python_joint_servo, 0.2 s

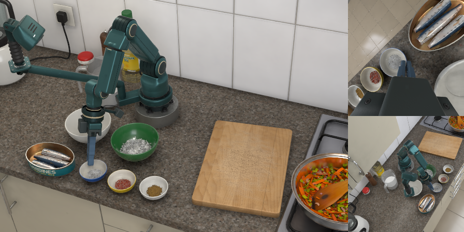R joints 54 25 122 11 13 28, 165 -275 933, 25 -26 -93, -97 -1 -25, 4. Camera 1450 -423 2128, -73 24 -64, 35 93 -5
arm.servo_j([0.938, 0.430, 2.122, 0.194, 0.229, 0.481])
arm.gripper.move(0.004)

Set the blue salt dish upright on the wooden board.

arm.servo_j([0.928, 0.346, 2.108, 0.132, 0.325, 0.550])
arm.gripper.move(0.000)
